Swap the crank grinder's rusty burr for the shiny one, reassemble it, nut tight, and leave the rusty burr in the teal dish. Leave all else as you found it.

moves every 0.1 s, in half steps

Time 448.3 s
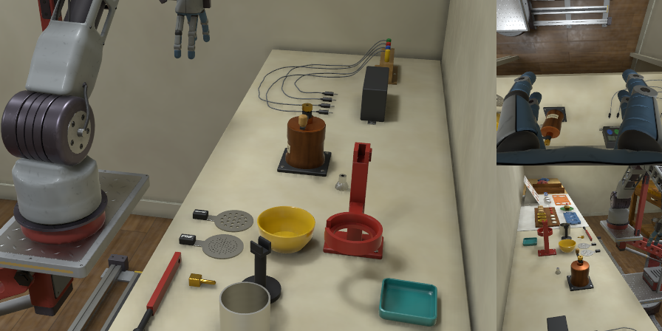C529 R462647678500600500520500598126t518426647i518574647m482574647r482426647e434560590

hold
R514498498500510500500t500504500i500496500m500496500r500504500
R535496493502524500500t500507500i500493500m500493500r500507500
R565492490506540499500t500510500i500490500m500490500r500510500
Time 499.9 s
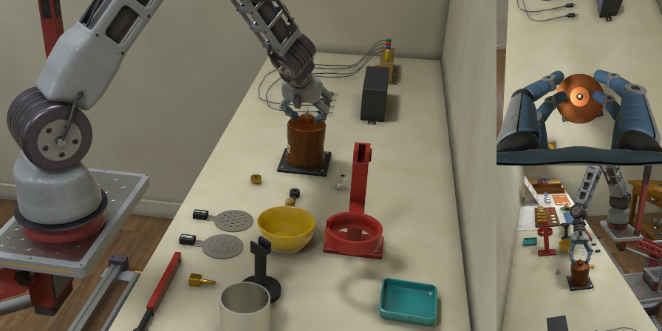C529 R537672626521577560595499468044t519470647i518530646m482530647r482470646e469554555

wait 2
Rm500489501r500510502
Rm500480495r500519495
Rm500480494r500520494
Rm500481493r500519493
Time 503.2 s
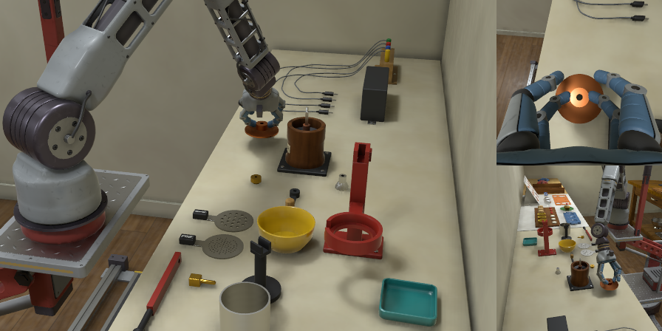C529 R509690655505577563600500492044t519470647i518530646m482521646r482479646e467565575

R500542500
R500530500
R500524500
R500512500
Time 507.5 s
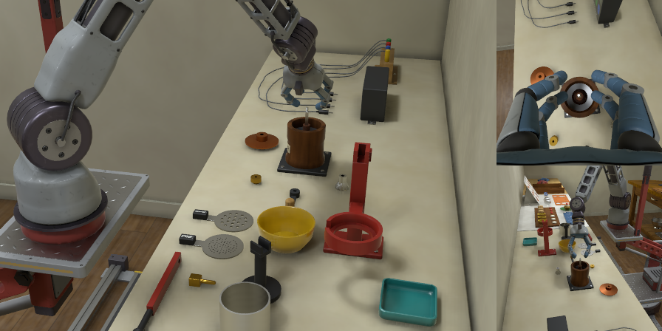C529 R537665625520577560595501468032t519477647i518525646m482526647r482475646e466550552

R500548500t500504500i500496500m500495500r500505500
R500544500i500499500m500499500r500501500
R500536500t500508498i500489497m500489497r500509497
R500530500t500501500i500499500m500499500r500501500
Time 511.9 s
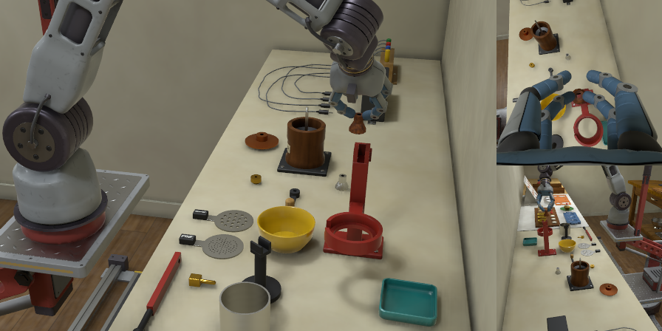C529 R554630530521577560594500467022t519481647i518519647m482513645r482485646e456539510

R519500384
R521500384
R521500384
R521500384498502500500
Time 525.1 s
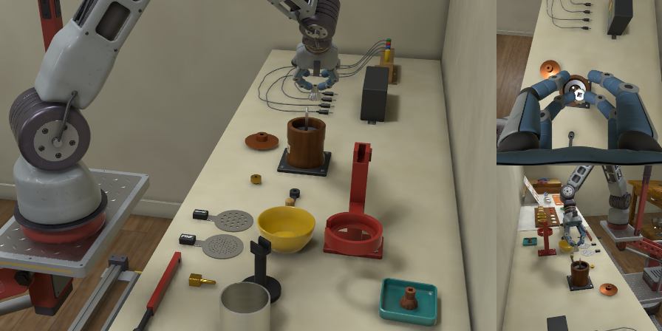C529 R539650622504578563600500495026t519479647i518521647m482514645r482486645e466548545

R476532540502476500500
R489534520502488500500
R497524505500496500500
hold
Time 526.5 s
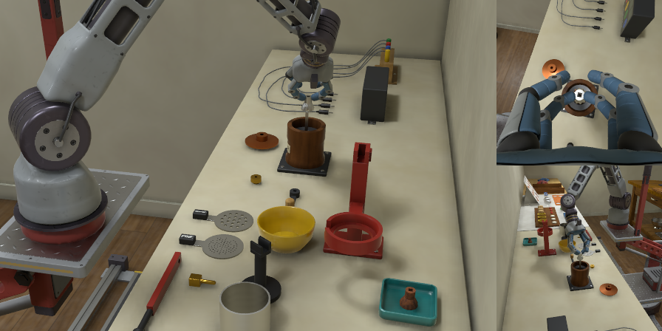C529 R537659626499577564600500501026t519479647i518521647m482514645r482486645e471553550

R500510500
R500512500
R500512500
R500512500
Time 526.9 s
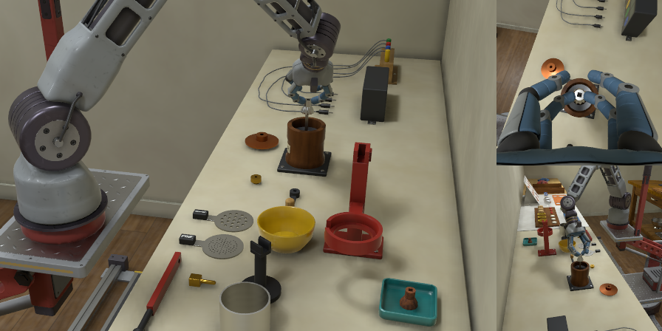C529 R537661626499577564600501501026t519479647i518521647m482514645r482486645e472554551

R500508500
hold
R500500500
hold
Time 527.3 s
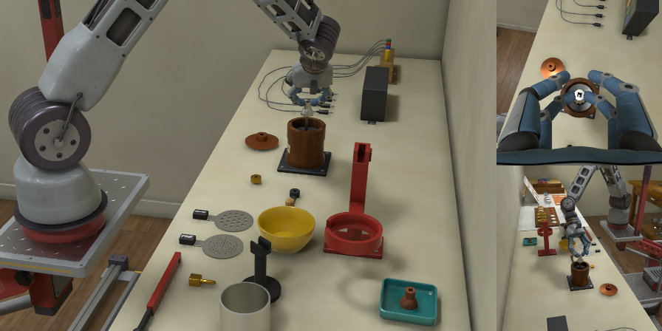C529 R536663626499577564600501501026t519479647i518521647m482514645r482486645e472554551

hold
R500510500
R500522500
R500536500
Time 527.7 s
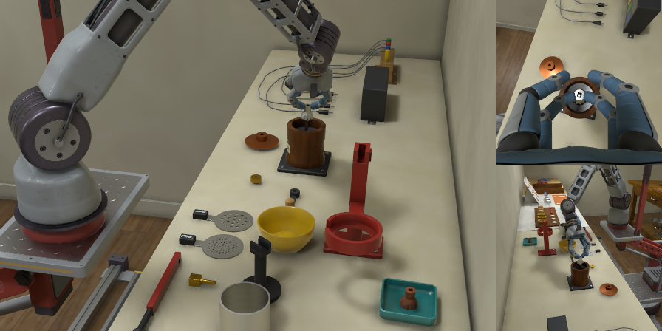C529 R536665626499577564600500501026t519479647i518521647m482514645r482486645e473555551

R500542500
R502542500
R502538500
R502532500
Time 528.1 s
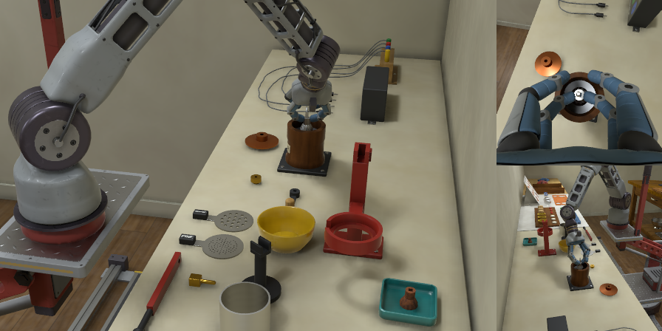C529 R536673626499577564600501502026t519479647i518521647m482513645r482486645e477559553

R500524502
R500514502
R500510500
hold
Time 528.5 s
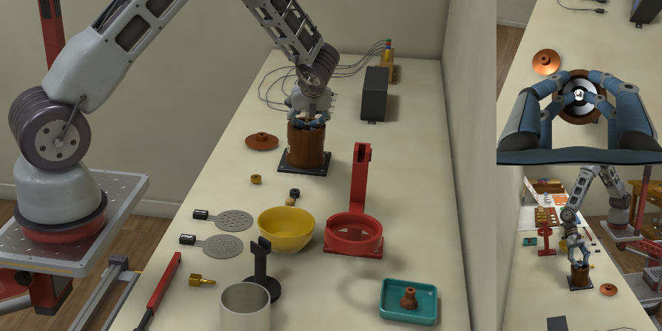C529 R536677626499577564600501501026t519479647i518521647m482513645r482486645e478561554

R502502500
hold
hold
Rm500511499r500489499
Rm500509498r500491498
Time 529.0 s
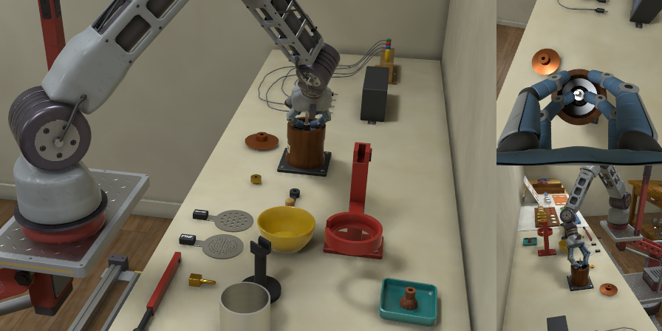C529 R536677626499577564600501501026t519479647i518521647m482514644r482485645e478561554

Rm500509498r500491498
Rm500507501r500493500
Rm500502503r500499503
Rm500499503r500501503
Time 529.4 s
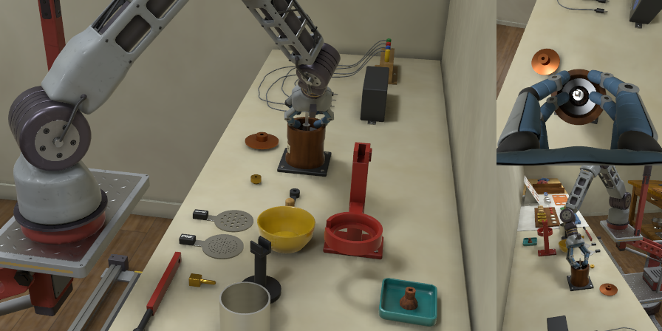C529 R537677626499577564600500501026t519479647i518521647m482523645r482476645e478561554

Rm500495503r500503502
Rm500493502
Rm500497502
Rm500501500r500501501
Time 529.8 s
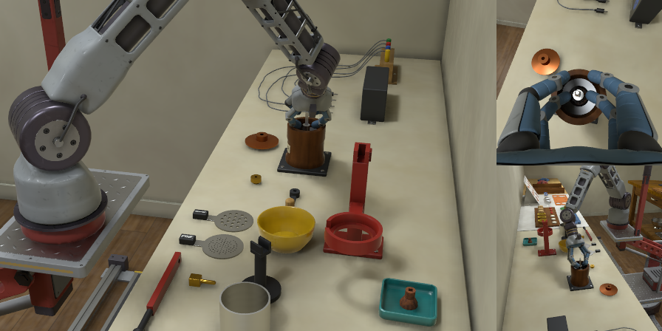C529 R537677626499577564600500501026t519479647i518521647m482518647r482478646e478561554

hold
hold
R500476500t500497500i500503500m500504500r500498500
R498448500500500498500t500493500i500507500m500507500r500494500
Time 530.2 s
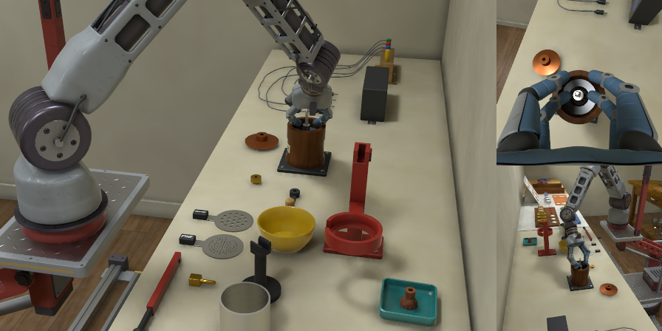C529 R537674626499577564600500501029t519478647i518522647m482522647r482478647e478560554

R498422500t500492500i500509500m500509500r500492500
R497410505t500494500
R484406516500502500500
R465418536500504500500i500501500
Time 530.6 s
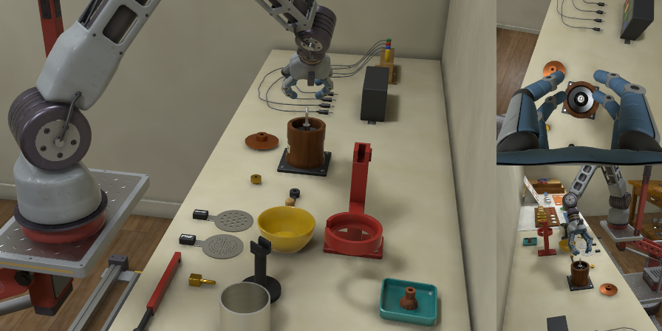C529 R535658627500577564600499501043t519471647i518530647m482529647r482471647e469552550

R444450559498506502500
R429482577498508502500
R420504585500508500500
R419514583500508500500
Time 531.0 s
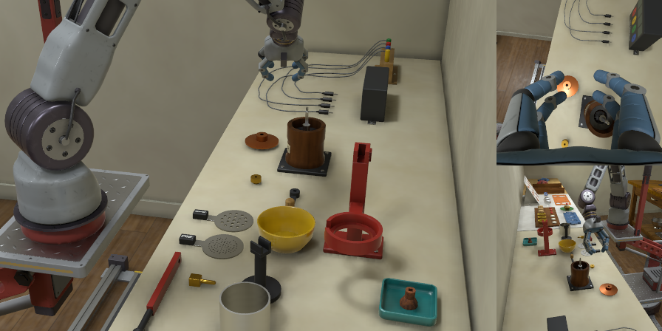C529 R520652644503577564600500495044t519470647i518530647m482530647r482470647e459547555

R430542573500508500500
R444570559500506500500
R465594538
R483600519
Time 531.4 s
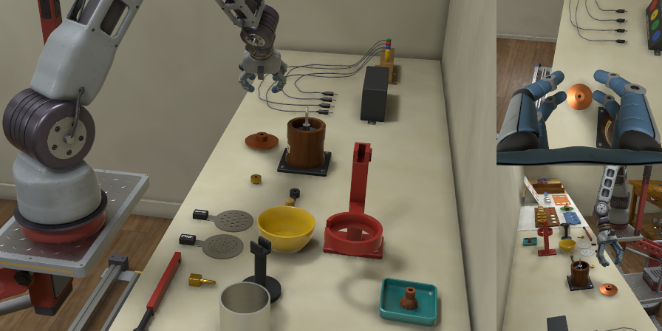C529 R510664654505577563600500492044t519470647i518530647m482530647r482470647e457551565

R497594505
R500576500
R502554500
R500534500
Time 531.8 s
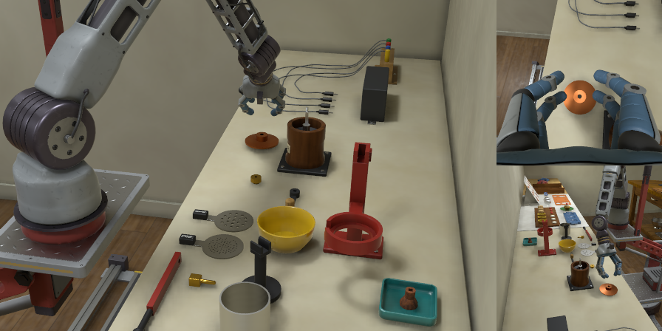C529 R509682655505577563600500492044t519470647i518530647m482530647r482470647e463559572

R500516500
hold
R500500500500502500500
hold
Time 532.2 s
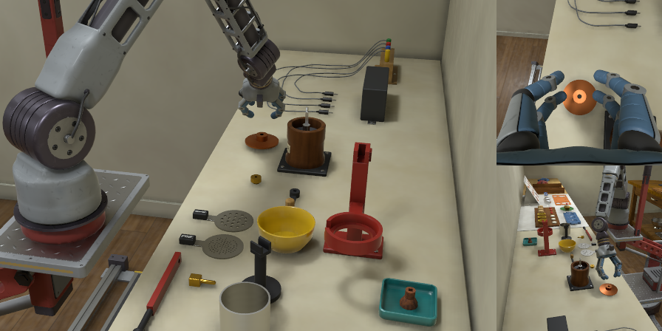C529 R509683655506577563600500491044t519470647i518530647m482530647r482470647e464560572

hold
R500518500
R502536500
R502548500
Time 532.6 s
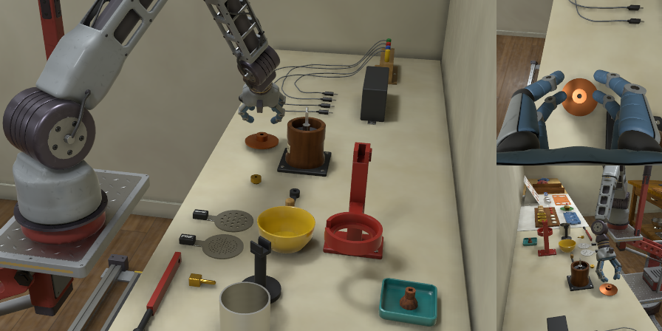C529 R509688655506577563600500491044t519470647i518530647m482530647r482470647e465562574

R502546500
R500542500
R500534500
R500524500
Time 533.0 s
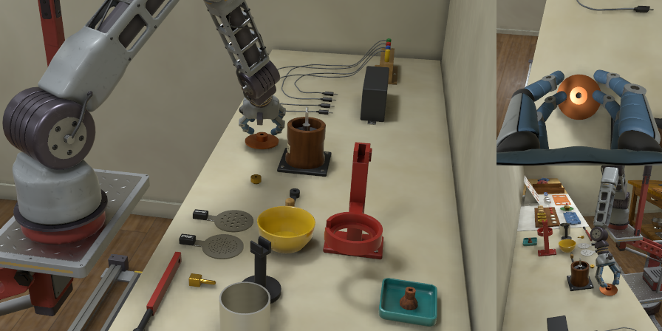C529 R509696654506577563600500491044t519470647i518530647m482530647r482470647e469568577

R500520500
R500512500502500500500
hold
hold
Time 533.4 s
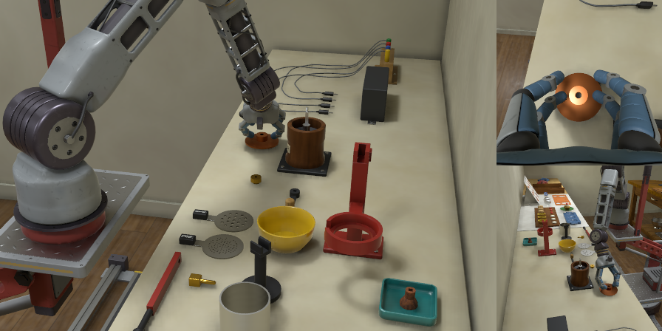C529 R509698654506577564600500491044t519470647i518530647m482530647r482470647e470570578

hold
Rm500488501r500511501
Rm500480495r500520495
Rm500480494r500520494
Rm500481493r500519493
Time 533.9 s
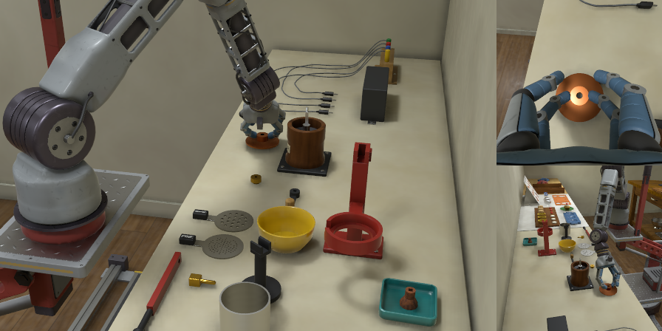C529 R509698654506577564600500491044t519470647i518530647m482521646r482479646e470570578

Rm500481493r500519493
Rr500519493
hold
Rm500481493
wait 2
R500482500
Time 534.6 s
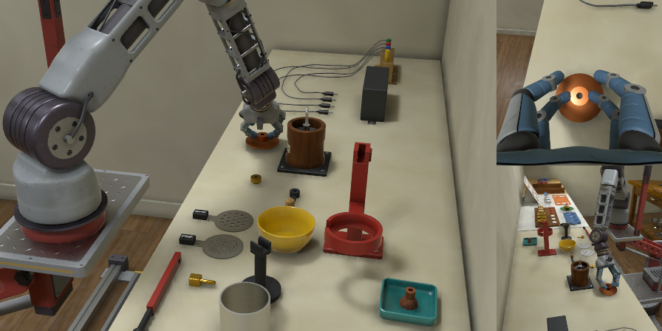C529 R509698654506577564600500491044t519470647i518530647m482521646r482479646e470570578

R500460500
R500432500
R498416500
R498398500
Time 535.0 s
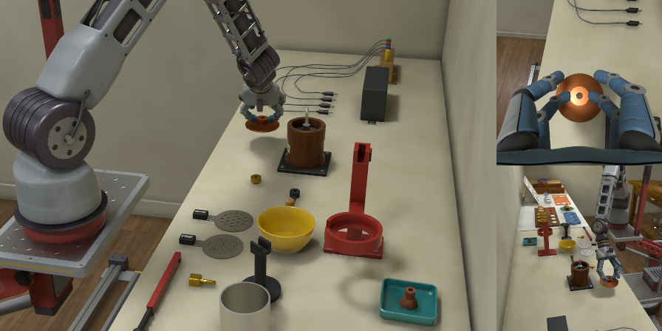C529 R509683655506577564600500491044t519470647i518530647m482521646r482479646e465562573

R500390498
R500384498
R502386498498498500500
R516396484
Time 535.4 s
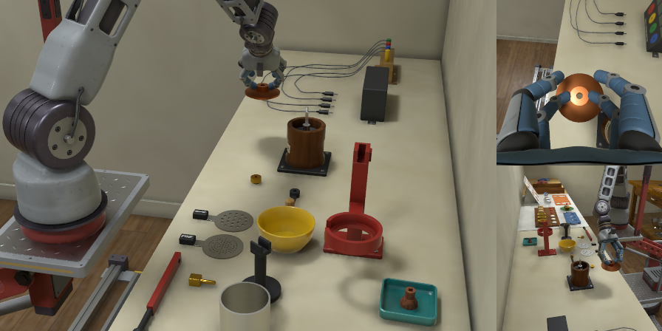C529 R510660654506577563600500492044t519470647i518530647m482521646r482479646e456550564

R535412464500496500500
R556444441500494500500
R572476427500492500500
R581496417500492500500
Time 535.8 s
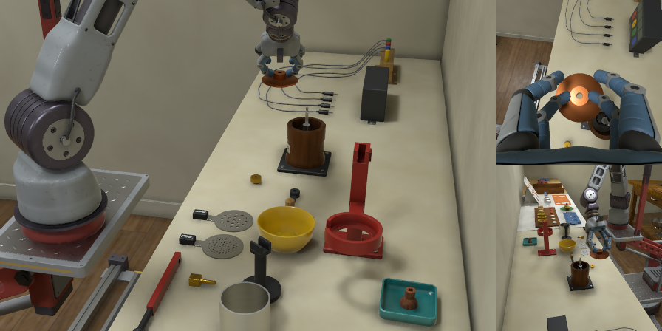C529 R520650644503577564600499495044t519470647i518530647m482521646r482479646e457546555

R579502418500490500500
R570510429500492500500
R558522441500494500500
R535532464500496500500
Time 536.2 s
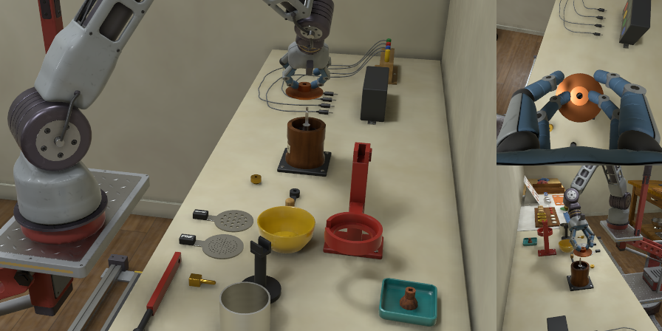C529 R535653627499577564600500501044t519470647i518530647m482521646r482479646e466550550

R518536483
R503522495
R502508498
R500500500
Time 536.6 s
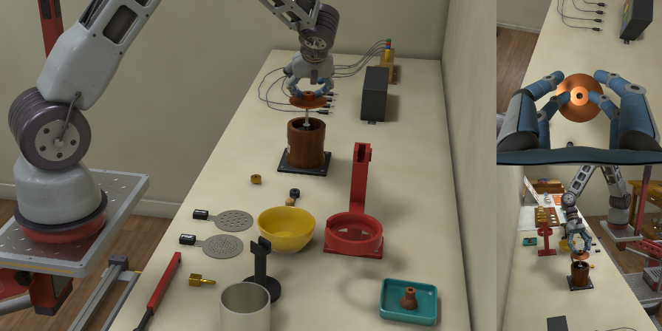C529 R537657626499577564600500502044t519470647i518530647m482521646r482479646e470552550

hold
hold
R500502500
R498504498
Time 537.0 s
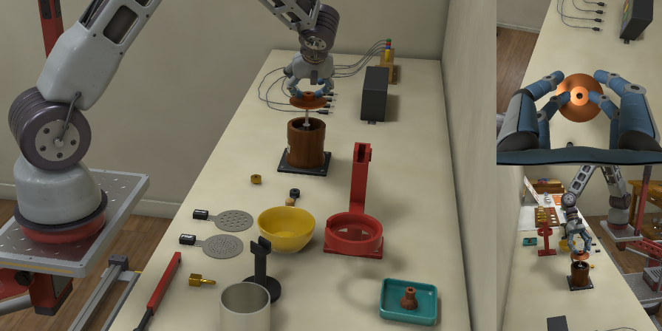C529 R537657626499577564600500502044t519470647i518530647m482521646r482479646e470552550

R498506498
R500506500
R500508500
R500510500
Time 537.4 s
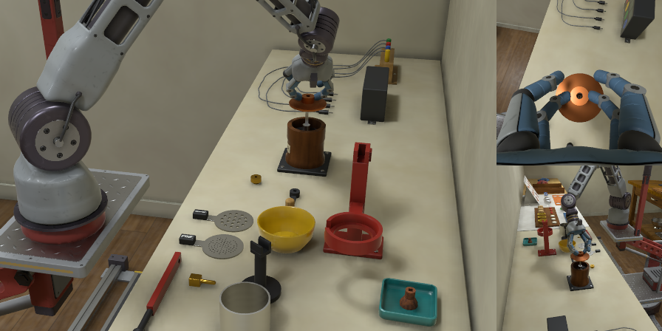C529 R536659626499577564600500502044t519470647i518530647m482521646r482479646e470553550

R500510500
R500512500498500502500
R500510500
R500512500500500500500
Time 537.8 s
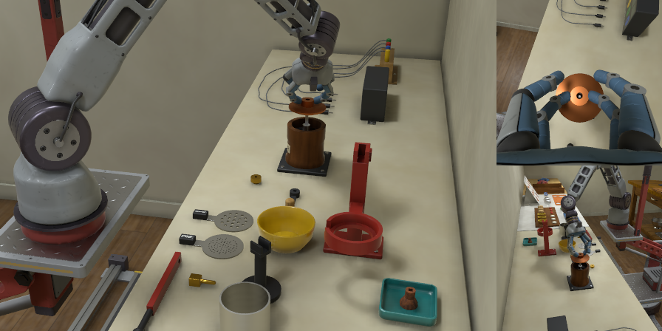C529 R536661626498577563600501502044t519470647i518530647m482521646r482479646e471554551

R500510500
R500510498
R500510500
R500510500
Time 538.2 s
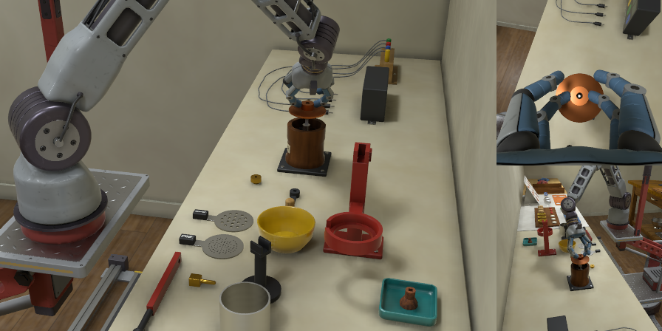C529 R536664626499577564600500502044t519470647i518530647m482521646r482479646e472555551

R500510500
R500510500
R500512500
R500512500
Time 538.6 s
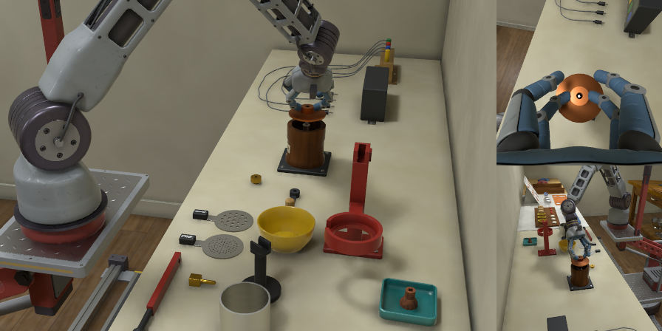C529 R536665626499577564600500502044t519470647i518530647m482521646r482479646e473556552

R500510500
R500510500
R500510500
R500510500
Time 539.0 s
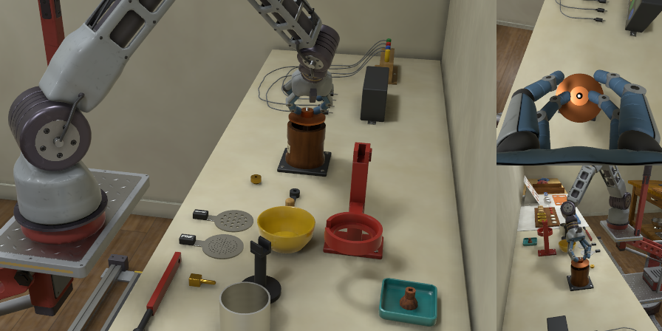C529 R536668626499577564600500502044t519470647i518530647m482521646r482479646e474557552

R500510500
R500510500
R500512500
R500512500
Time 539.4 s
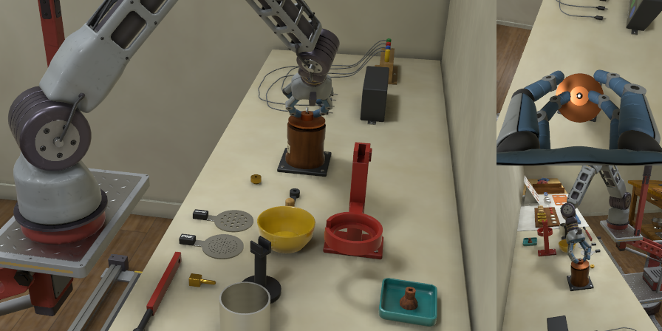C529 R536670626499577564600500502044t519470647i518530647m482521646r482479646e475558553

R500512500
R500510500
R500510500
R500508500
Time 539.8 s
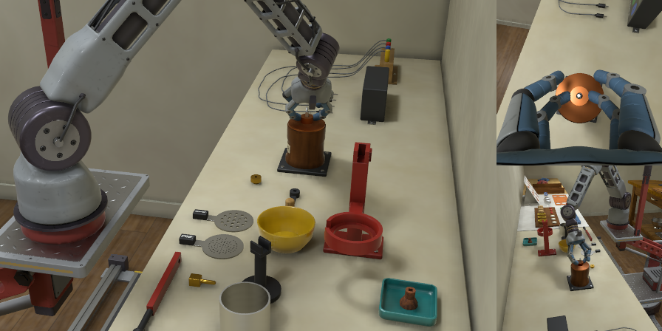C529 R536672626499577564600500502044t519470647i518530647m482521646r482479646e476559553

R500500500
hold
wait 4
Rm500486495r500514495
Rm500511500r500489500
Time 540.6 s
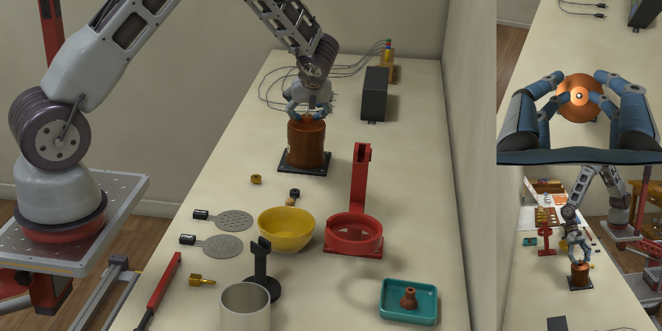C529 R536672626499577564600500502044t519470647i518530647m482521646r482479646e476559553

Rm500513499r500487499
hold
Rm500506500r500494500
Rm500498501r500502501
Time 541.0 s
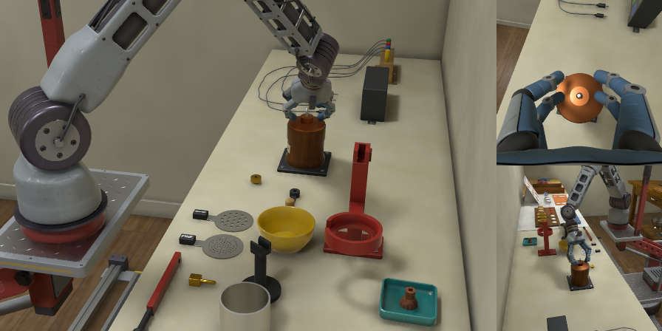C529 R536672626499577564600500502044t519470647i518530647m482533645r482467645e476559553

Rm500496501r500504501
Rm500496501r500504501
Rr500503501
hold
Rm500499500r500501500
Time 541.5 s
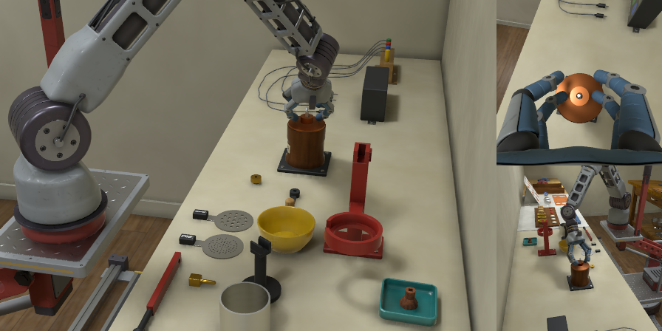C529 R536672626499577564600500502044t519470647i518530647m482528646r482472647e476559553

hold
hold
R500478500t500504500i500496500m500497500r500503500
R500452498t500505499i500494499m500494499r500506499
R499426494499490492500t500516495i500477493m500478493r500523493
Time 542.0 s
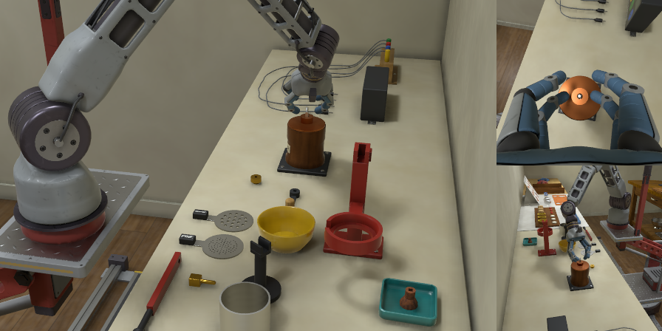C529 R536666626499577564600500502035t519474646i518526646m482524646r482476646e474556552

R498418488495476482500t500502500i500498500m500499500r500501500
R494432475489450467500
R492462463485428452500r500489503
R492486457482414446500
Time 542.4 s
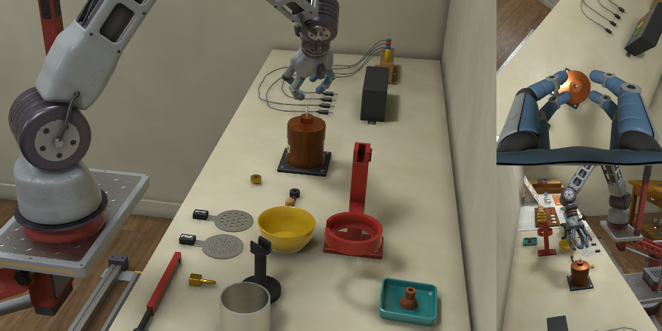C529 R535654620497583556588475541032t519476646i518524646m482524646r482476646e468550548

R489494455482410448500
R489498455482408450500
R489500455483408454500
R490500457481406456500
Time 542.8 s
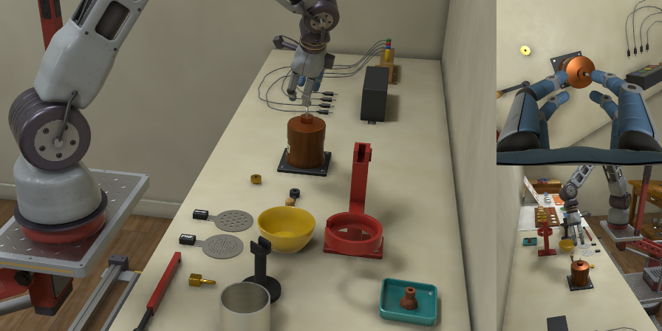C529 R533654610495590542532461587033t519475647i518525647m482525646r482475646e465547546

R492500457480404461500
R490500459479402465500
R490504459479402467500
R490508457479402471500
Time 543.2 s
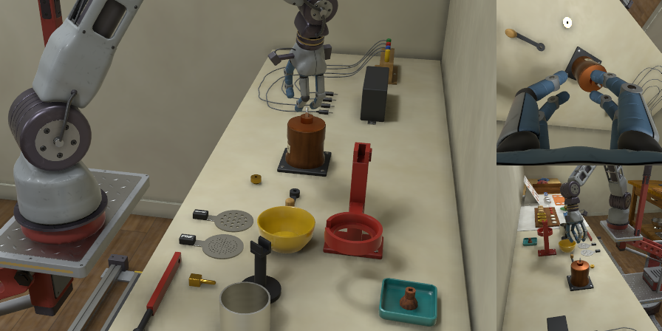C529 R531654602495596527467473591033t519475647i518525647m482525646r482475646e462546546

R490514457478402475500
R490526457477400479500
R490540459475402483500
R493568465478418489500
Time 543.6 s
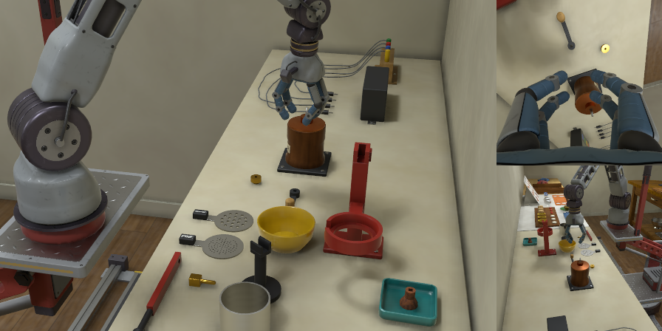C529 R529661592499600506409496541033t519475647i518525647m482525646r482475646e461546547

R494590475483438494500
R496602486491464497500
R497600496
R500586500
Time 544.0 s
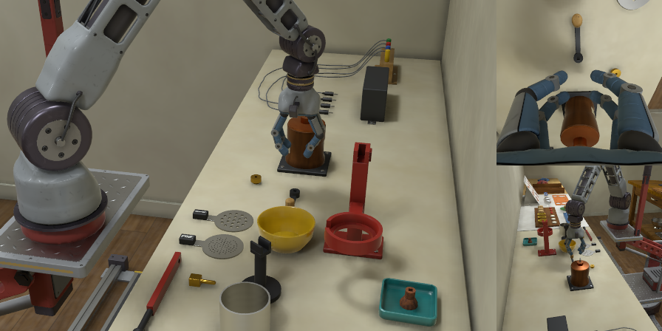C529 R528682589500600500402500520033t519475647i518525647m482525646r482475646e468552553

R500568500
R500548500
R500532500
R500514500
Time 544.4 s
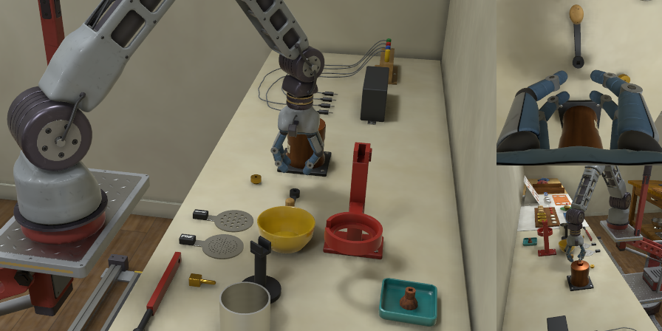C529 R528690589500600500402500521033t519475647i518525647m482525646r482475646e473558556

hold
hold
R499520496
R499540490500498500500
